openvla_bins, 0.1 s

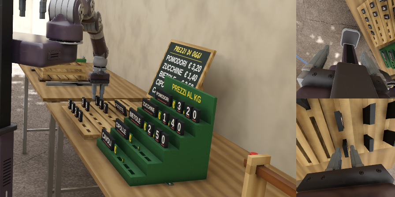R -251 -8 2050, -10 97 22, -92 0 -40, 28. L -506 -365 1801, -9 97 22, 92 17 -34, 94. Base. Camera 545, 9 -97 -22

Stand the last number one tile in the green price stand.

128 128 128 128 128 128 75 128 128 128 128 128 128 255 128 128 128
